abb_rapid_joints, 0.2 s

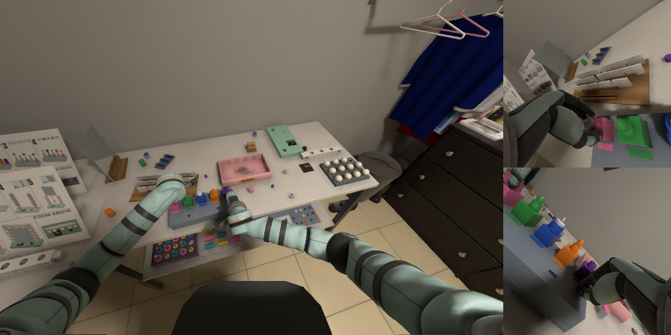R joints 39 8 -68 80 -1 -70 96, 467 88 55, 36 10 -93, 89 25 38, 0, tips 12 40 103, 20 41 105, 5 43 105. L joints 20 34 -25 104 45 -127 130, 449 318 90, 1 0 -100, -53 -85 -1, 23, tips 12 -20 105, 20 -55 105, 6 -57 105. Torso joints 344. Base. Head 0 45. Camera 92 1 674, 68 0 -73, 0 -100 0
T_ROB_R: MoveAbsJ [39.2,7.9,-68.0,80.2,-0.7,-70.1,95.6], vmax, fine, tool0;
T_ROB_R: g_MoveTo 0.0;
T_ROB_R: Set_thumb [12.0,40.1,102.6];
T_ROB_R: Set_index [20.2,41.3,105.3];
T_ROB_R: Set_middle [4.9,43.2,105.4];
T_ROB_L: MoveAbsJ [19.6,33.6,-25.1,103.8,45.4,-126.7,129.7], vmax, fine, tool0;
T_ROB_L: g_MoveTo 23.3;
T_ROB_L: Set_thumb [12.5,-20.5,104.7];
T_ROB_L: Set_index [20.5,-55.5,105.3];
T_ROB_L: Set_middle [5.7,-57.3,105.1];
Set_torso [343.5];
Set_base [0.0,0.0,0.0];
Set_head [0.1,45.0];

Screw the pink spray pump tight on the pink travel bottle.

T_ROB_R: MoveAbsJ [39.2,7.8,-68.1,79.6,-0.7,-69.7,95.7], vmax, fine, tool0;
T_ROB_R: Set_thumb [12.8,40.9,102.4];
T_ROB_R: Set_index [19.3,38.8,104.6];
T_ROB_R: Set_middle [4.7,39.1,103.6];
T_ROB_L: MoveAbsJ [19.7,33.6,-25.1,103.7,45.4,-126.7,129.6], vmax, fine, tool0;
T_ROB_L: g_MoveTo 6.3;
T_ROB_L: Set_thumb [13.5,-31.5,101.7];
T_ROB_L: Set_index [19.5,-53.5,104.3];
T_ROB_L: Set_middle [5.7,-53.3,103.1];
Set_base [0.0,-0.1,0.0];
